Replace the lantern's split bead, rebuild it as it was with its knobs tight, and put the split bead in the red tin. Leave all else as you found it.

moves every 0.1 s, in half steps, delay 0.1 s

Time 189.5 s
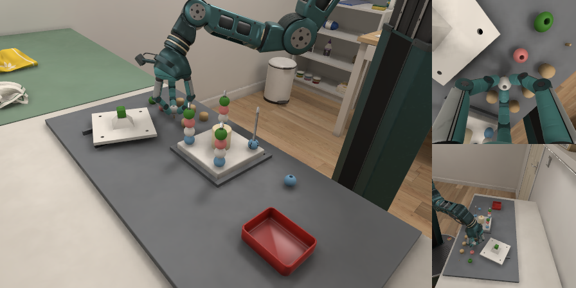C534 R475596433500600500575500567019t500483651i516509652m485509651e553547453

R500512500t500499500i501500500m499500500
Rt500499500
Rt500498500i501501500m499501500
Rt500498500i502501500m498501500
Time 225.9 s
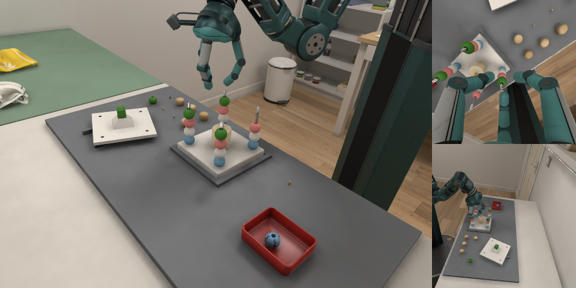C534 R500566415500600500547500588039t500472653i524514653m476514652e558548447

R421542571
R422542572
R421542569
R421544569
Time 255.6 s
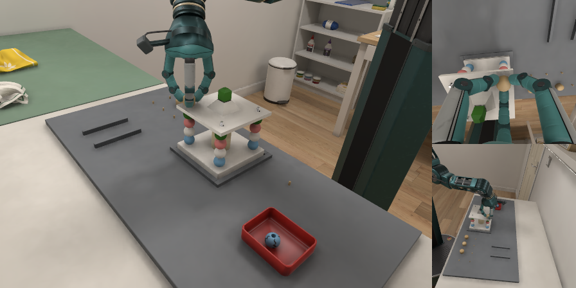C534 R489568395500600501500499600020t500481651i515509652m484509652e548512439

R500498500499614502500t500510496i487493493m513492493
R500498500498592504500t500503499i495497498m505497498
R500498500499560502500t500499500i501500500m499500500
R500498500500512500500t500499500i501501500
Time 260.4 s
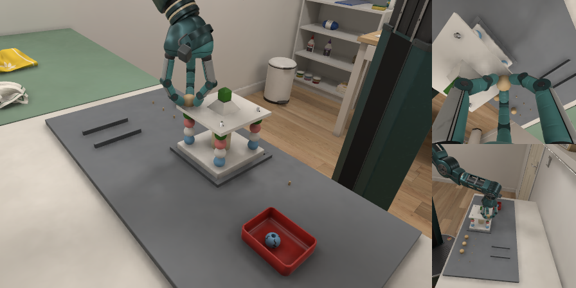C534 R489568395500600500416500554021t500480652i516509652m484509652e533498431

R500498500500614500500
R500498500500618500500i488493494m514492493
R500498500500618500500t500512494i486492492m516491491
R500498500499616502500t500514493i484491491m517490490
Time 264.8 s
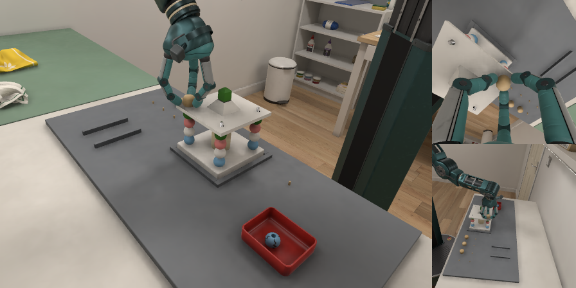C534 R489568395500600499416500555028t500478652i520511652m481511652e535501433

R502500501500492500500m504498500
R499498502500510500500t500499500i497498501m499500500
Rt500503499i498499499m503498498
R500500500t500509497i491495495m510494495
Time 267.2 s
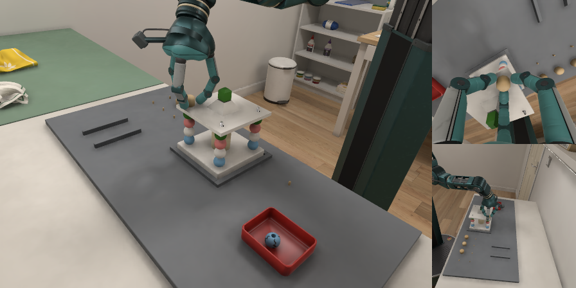C534 R489569395499600501522500598031t500475652i520512652m480512652e554515440

R498498499500382500500
R498500499498382499500t500502501i499499501m502499501
R498500499501384498500t500508501i493496501m504498501
R500498500501390498500t500510500m504498500
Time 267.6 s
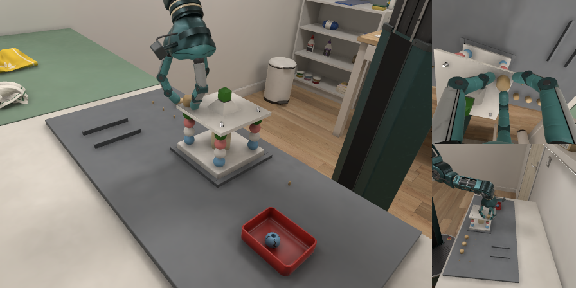C534 R489569395499600500442500581034t500474653i522513652m478513653e541507437

R500498500500422500500t500506500i495497500m505497500
R500500500498460499500t500502499i498499499m503498499
R501500503500492500500t500508496i492495496m509495496
R499498502500516500500t500513494i486492492m514492492
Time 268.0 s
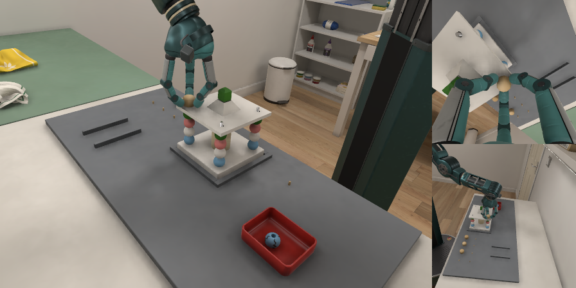C534 R489568395500600499411500546024t500480653i517510653m482510653e532498431

R499500502500558500500t500511495i487492493m512493494
R499498502500594500500t500512494i486492492m513493493
R499498502500614500500t500514493i485491491m514492492
R499498502500618500500t500515493i483490490m516490491
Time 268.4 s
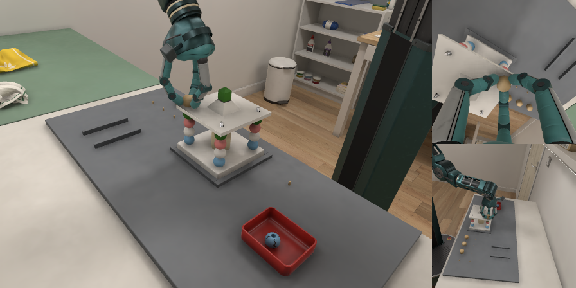C534 R489569395500600500441500581021t500481652i516509652m484509652e537504434

R499498502499620502500
R501498503499620502500
R501498503499620502500
R501498503499614502500t500511495i487492493m512493493
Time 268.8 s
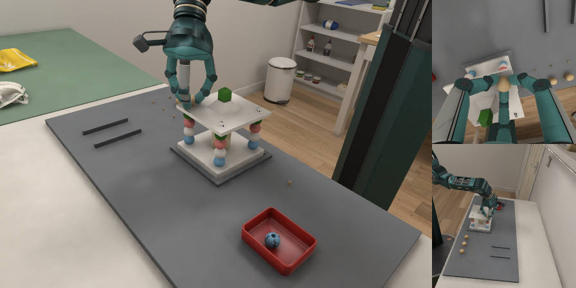C534 R489569395500600501520499598020t500481652i515509652m484509652e551514440

R499498502499592502500t500504498i496497498m504497498
R500498500499560502500t500499500i501500500m499500500
R500498500499514502500t500499500i501501500
R500498500499472502500t500498500i502501500m499501500
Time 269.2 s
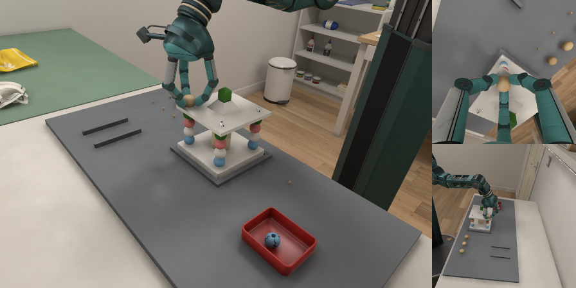C534 R489569395500600500569500572023t500480652i517510652m482510652e558517440

R500500500500428500500t500498500i502501500m498501500
R500500500502400501500t500495500i505503500m495503500
R498500499500386500500t500495500i505503500
R497500501500382500500
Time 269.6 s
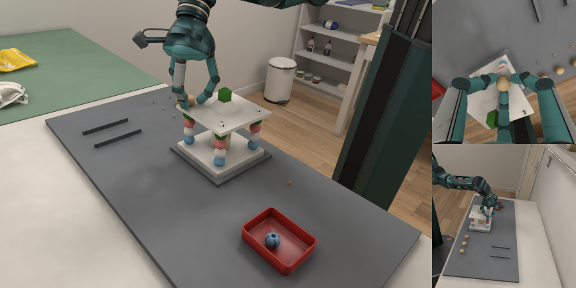C534 R489569395499600501522499598031t500476653i520512652m479512652e554515440

R497498501498382499500
R498498499498382499500t500503500i498499500m502499500
R498498499500384500500t500505500i497498500m507496500
R501500498500390500500t500505500m508495500
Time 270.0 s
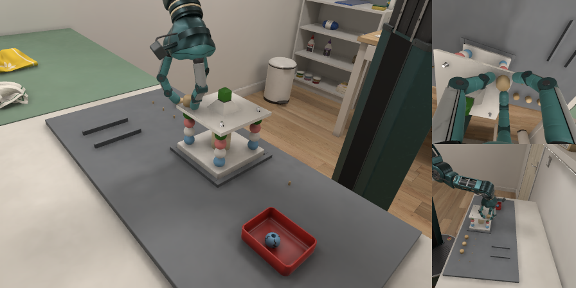C534 R488569395499600500442500581034t500475653i522512652m478513652e541507437

R501498498501422498500t500505500i496498500m504498500
R500498500501458498500t500505500m503498500
R500500500500492500500t500502500i496498501m500500499
R500500500500518500500t500502499i499500500m502499499
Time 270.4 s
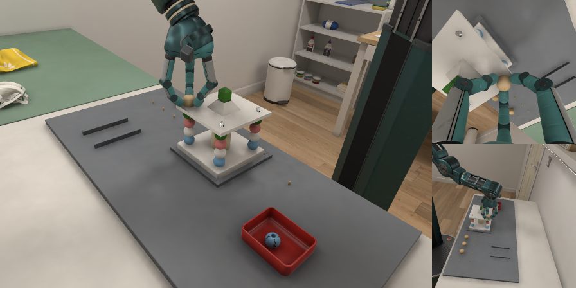C534 R489568395500600500411500545024t500480653i518510652m483510653e532497431

R499500502500558500500t500507497i493496497m509495496
R499500502500594500500t500512494i487492492m516491492
R499500502499614502500i488493493m514492493
R498500499499616502500t500513494i487492492m514492492
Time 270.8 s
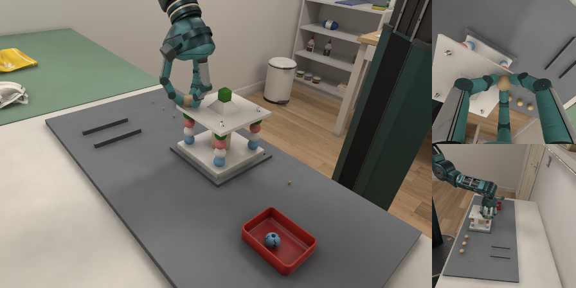C534 R489569395500600500442500581021t500481652i516509652m484509652e537504435

R498500499500618500500t500514494i485491492m516491492
R497500501500618500500t500515493i484490490m518490490
R499500502499618502500
R500500500499612502500t500511495i488493493m513492493
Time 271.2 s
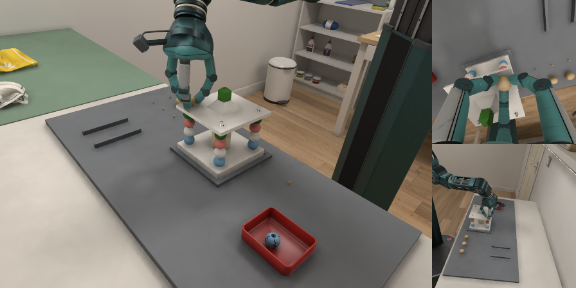C534 R489569395500600501522499598020t500481652i516509651m485509652e551514440

R500500500499590502500t500504498i496497498m505497498
R497500501499558502500t500499500i501500500m499500500
R497500501500512500500t500499500m499501500
R497500501500478500500t500498500i501501500m499501500
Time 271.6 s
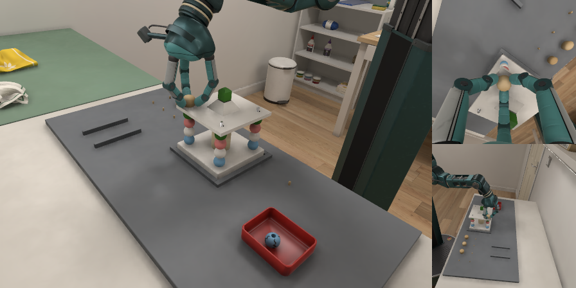C534 R489568395499600500570500572023t500480652i517510652m483510652e558517440

R499500502500474500500t500498500i502501500m499501500
Rt500495500i505503500m496503499
Rm495503499
Rt500496500
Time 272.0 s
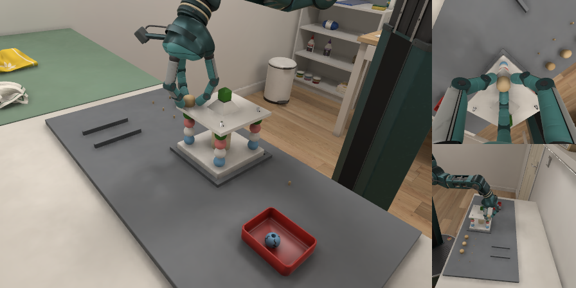C534 R488568395499600500559500580031t500476652i520512652m479512652e557517440

Rm498501500
Ri501501501
R501502498500474500500
R500502500503430499500
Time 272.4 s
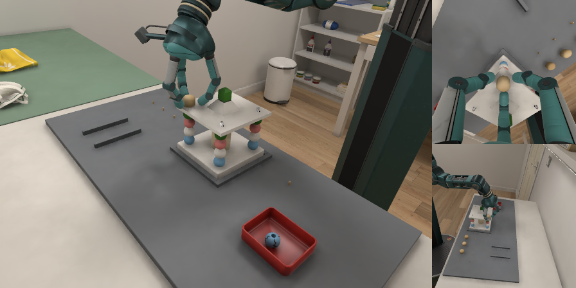C534 R489568395499600500558500581037t500473652i523513652m476514652e557517440

R499500502502398501500
R497498501500386500500
R498500499498382499500
R498498499498382499500
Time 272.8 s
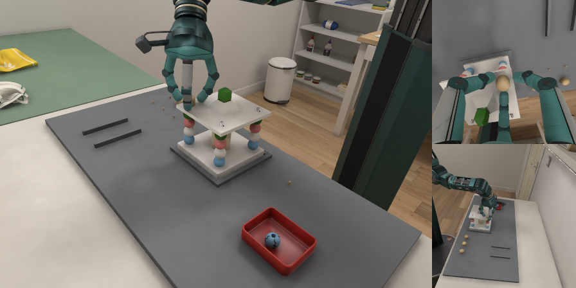C534 R489569395499600501491499600037t500473652i523513653m476514652e550513439

R498500499500382500500t500505500i495497500m504498501
R498500499500382500500t500510500m509495501
R501498498501404498500t500505500i495497500
R503498499501442498500t500501500i495497500m505497500
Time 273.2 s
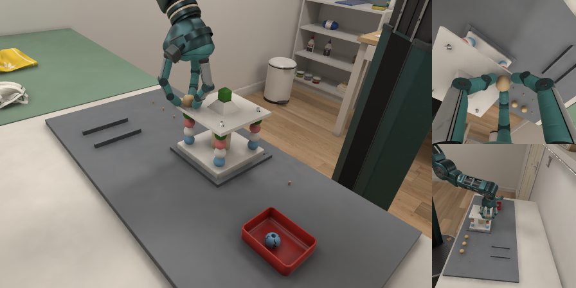C534 R488569395499600499420500560027t500479653i519511653m481511653e536502434

Rt500504498i495497498m504498497
R500498500500502500500t500509496i489494494m511494493
R500500500500536500500m510494494
R500500500500578500500t500509496i489494494m511494494
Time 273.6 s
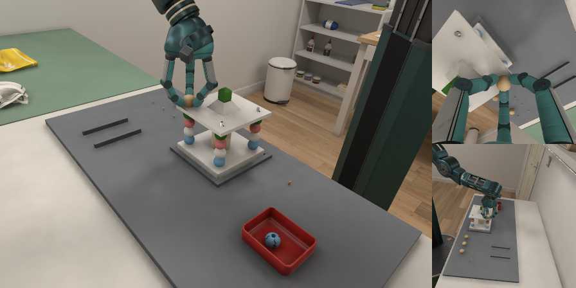C534 R489569395500600500413500550021t500480652i516509652m484509652e532498431

R500498500500606500500t500510496i489494494m512493494
R500498500499616502500
R500498500499618502500t500511495i487493493m513492493
R500498500499618502500t500513494i486492492m515491491
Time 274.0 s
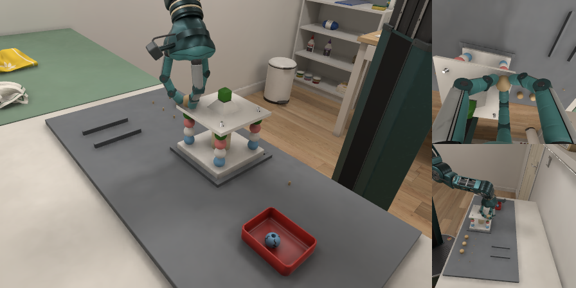C534 R489569395499600501469499595021t500481652i516509652m484509652e542508437

R500498500500618500500t500514493i484491490m517490490
R500498500499618502500
R500498500499602502500t500507497i492495496m509495496
R498498499499576502500t500500501i500500501m500500501
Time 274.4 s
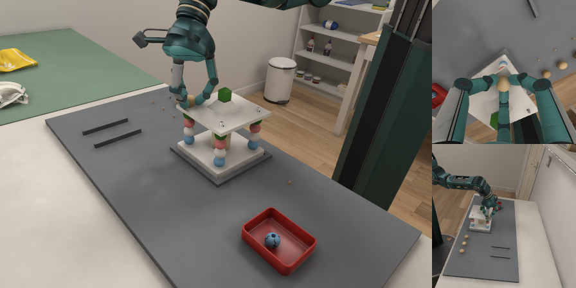C534 R489569395500600501550499587020t500481652i515509651m484509652e555516440

Rt500499500i501501500m499501500
R498498499500492500500t500498500i501501500
R500500500500448500500t500498499i502501499m499500499
R499502502500412500500t500497499m499501499
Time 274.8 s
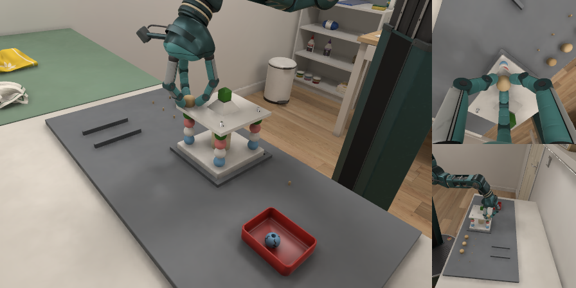C534 R489568395499600501562500578025t500479652i517510652m482511652e558517440

R499502502500390500500t500496500i505503500m495503500
R500500500501382498500t500496501
R500500500500382500500
R498500499498384499500
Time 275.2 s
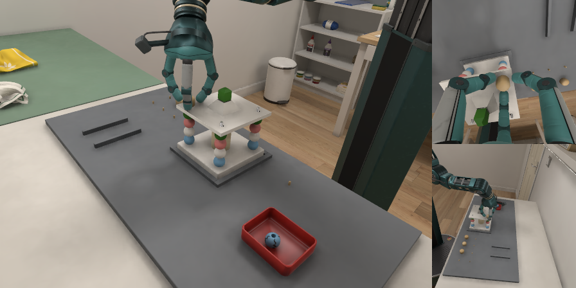C534 R489569395499600501490499600034t500474652i522513652m478513652e550513439

R498500499499384497500t500505500i497498500m504498500
R498498499501382498500
R501498498500404500500t500505500
R503498499498440499500t500505500i496498500m504498500
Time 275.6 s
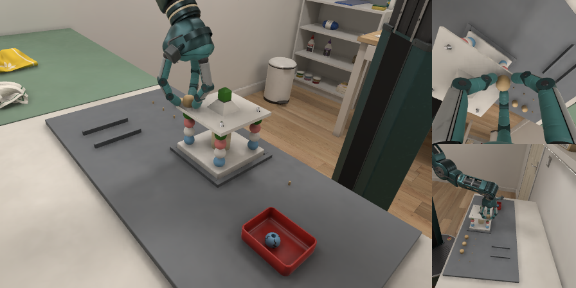C534 R488569395499600500420500560029t500478652i520511652m480512652e536502434

Rt500500499m504498500
R501500503500502500500t500499500i497498500m504498500
R499500502502538501500t500504499i497498499m503498499
R499500502502578501500t500510497i491495495m509495495
